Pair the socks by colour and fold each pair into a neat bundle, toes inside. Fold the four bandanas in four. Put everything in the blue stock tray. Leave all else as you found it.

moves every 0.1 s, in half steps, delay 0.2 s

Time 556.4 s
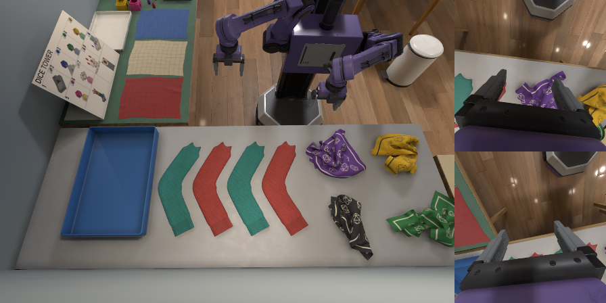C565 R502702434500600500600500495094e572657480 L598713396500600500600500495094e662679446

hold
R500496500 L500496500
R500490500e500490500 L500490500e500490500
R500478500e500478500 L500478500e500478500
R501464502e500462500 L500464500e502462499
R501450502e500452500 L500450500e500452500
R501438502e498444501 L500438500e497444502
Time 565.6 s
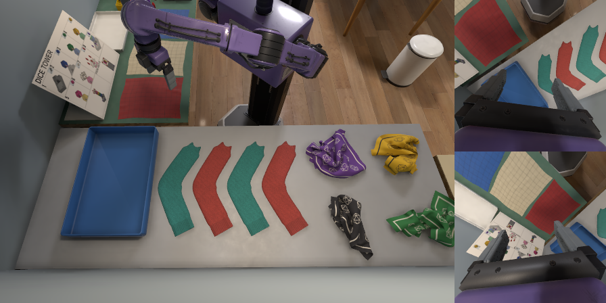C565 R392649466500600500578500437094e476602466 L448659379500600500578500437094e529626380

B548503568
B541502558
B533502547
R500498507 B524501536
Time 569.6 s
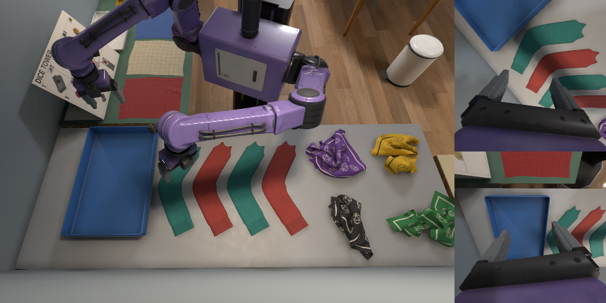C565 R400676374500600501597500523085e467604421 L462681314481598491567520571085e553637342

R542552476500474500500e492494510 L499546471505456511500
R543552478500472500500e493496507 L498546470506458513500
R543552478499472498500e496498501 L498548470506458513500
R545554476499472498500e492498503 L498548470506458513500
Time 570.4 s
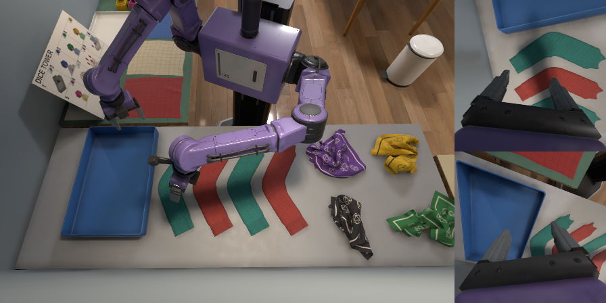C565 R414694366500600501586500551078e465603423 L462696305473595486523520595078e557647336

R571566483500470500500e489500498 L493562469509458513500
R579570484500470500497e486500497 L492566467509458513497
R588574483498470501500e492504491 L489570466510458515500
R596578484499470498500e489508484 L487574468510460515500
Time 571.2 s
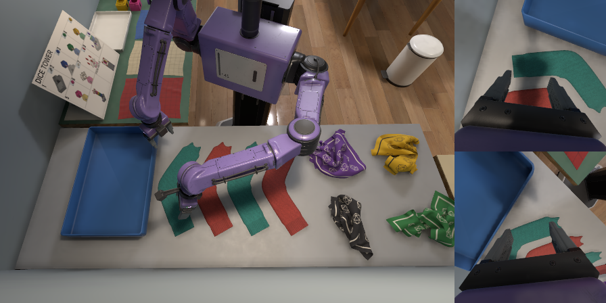C565 R440717361500600500564500577071e462606418 L458718294466593483475508596071e555661334

R585566492499476498500e497524463 L487562475508470512500
R569550494499480498500e500520468 L491548480506476508500
R542530498e499512481 L494530487
R522514500
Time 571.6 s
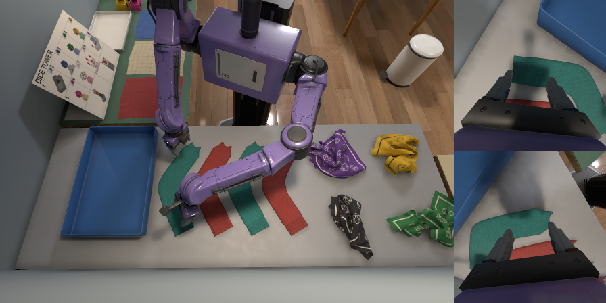C565 R455729359500600500552500585071e462609412 L456729289463591482457501590071e552669334

L499504498499498503500
hold
R500500500
L500500500500500500500
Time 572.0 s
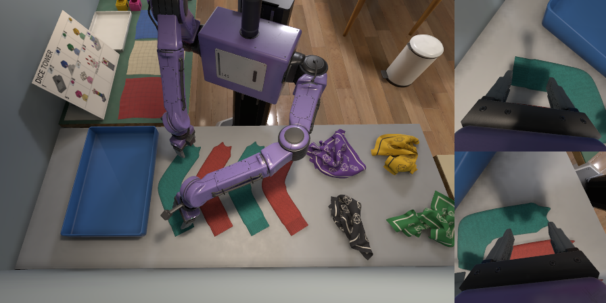C565 R458731359500600500550500587071e462610411 L456731289462591481455500589071e552670334

R500506500 L499504498
R500514500 L494512499
R500528500 L491526497
R500542500500502500500 L487538495
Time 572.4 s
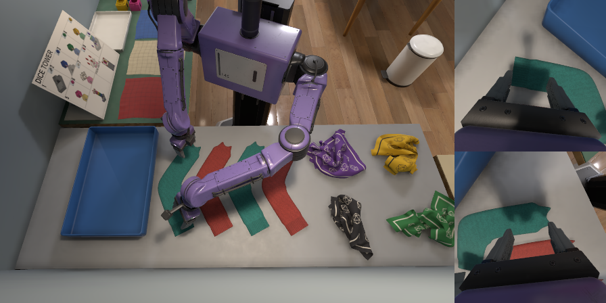C565 R458732359500600500550500587071e461611411 L456732288462591481454500589071e552670334

R500552500 L483548493500498500500
R500556500 L482550491
R500552500 L481548494
R500544500498502501500 L485540493
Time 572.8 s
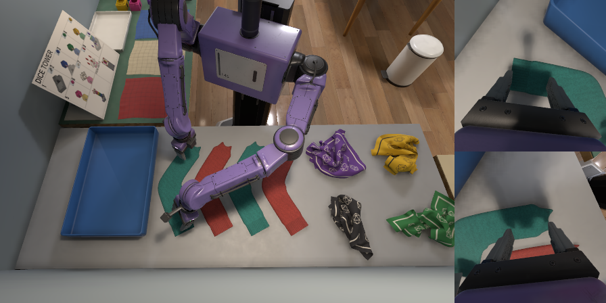C565 R458739359500600500551500586071e461614406 L453739287462591481454500589071e547675336

R502530499 L489528495
R503516501
R501506502500500500500
hold
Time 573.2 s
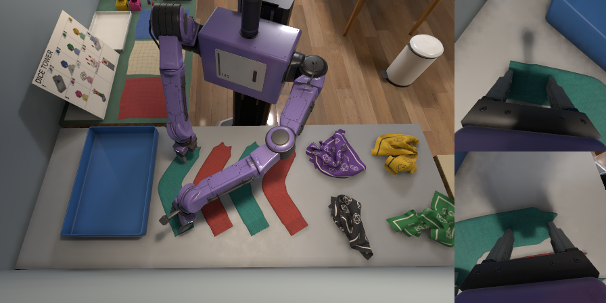C565 R458745359500600500551500586071e461618402 L451744286463591481454500589071e543678338

L500500500
R500500500
hold
R500502500 L500502500
R500504500
L500504500
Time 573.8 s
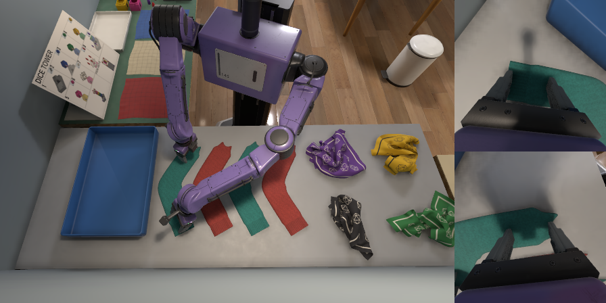C565 R458745359500600500551500586071e461618402 L451744286462591481454500589071e543678338

L500502500
L500502500500500500497
hold
hold
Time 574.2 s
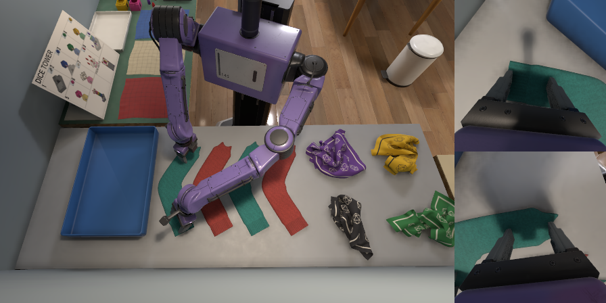C565 R458746359500600500551500586071e461618401 L451745286462591481454500589068e543679338

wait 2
R500502500
R500504500 L500502500500500500503
hold
R500502500500500500497
L500502500500500500497
hold
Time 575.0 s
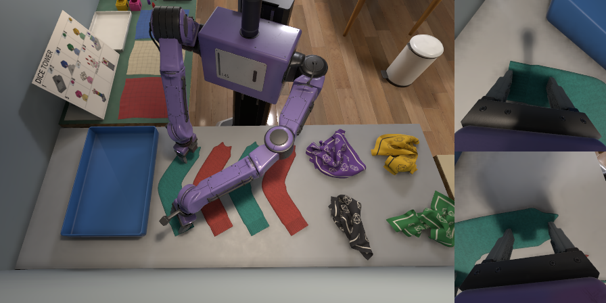C565 R458746359500600500551500586070e461619401 L451745286462591481454500589071e543679338

hold
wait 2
R500502500500500500503 L500502500
R500504500 L500504500500500500503
hold
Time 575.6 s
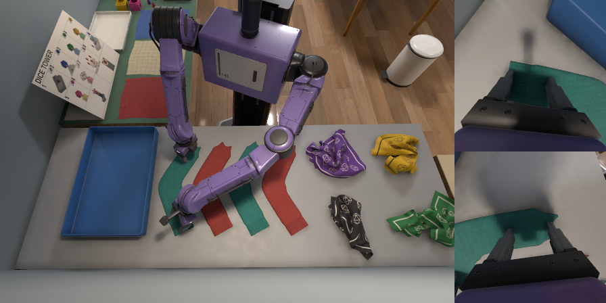C565 R458746359500600500551500586068e461619401 L451745286462591481454500589068e543679338

R500502500500500500497
R500502500 L500504500500500500497
hold
hold
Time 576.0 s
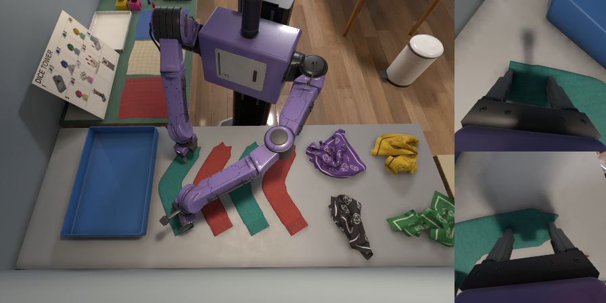C565 R458747359500600500551500586068e461619401 L451745286462591480454500589071e543679338

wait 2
R500504500500500500503
R500506500 L500504500500500500503
hold
R500506500502500499497
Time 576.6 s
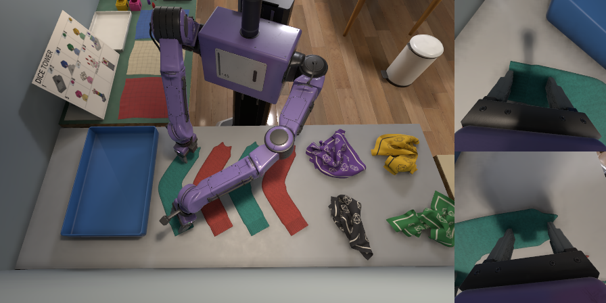C565 R458747359500600499551501586071e461619401 L451745286462591480454500589068e543679338

L500504500502500499497
hold
hold
hold
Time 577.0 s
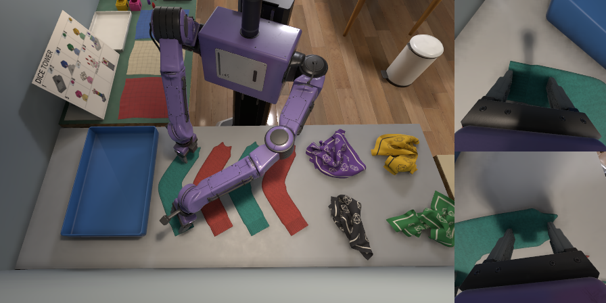C565 R458747359500600500551500586068e461619401 L451745287462591480454500589068e543679338

hold
R500506500500500500503
L499504498500500500503
hold
R500506500502500499497
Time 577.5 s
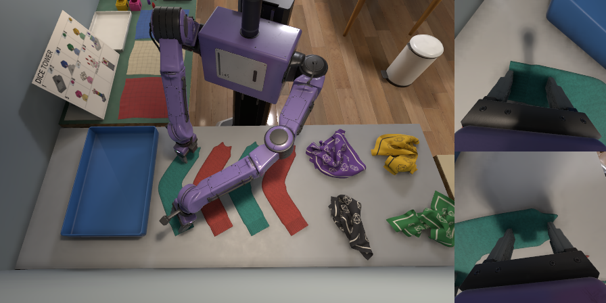C565 R458747359500600499551501586071e461619401 L451745287463591480454500589068e543679338

L500504500500500500497
hold
hold
hold
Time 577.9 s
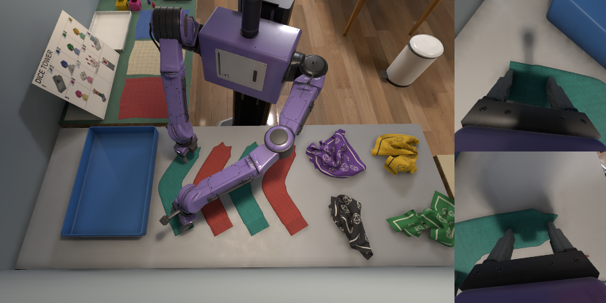C565 R458747359500600500551500586068e461619401 L451745287462591480454500589068e543679338

hold
hold
R500506500500500500503 L499504498502500499503
hold
R500506500500500500497
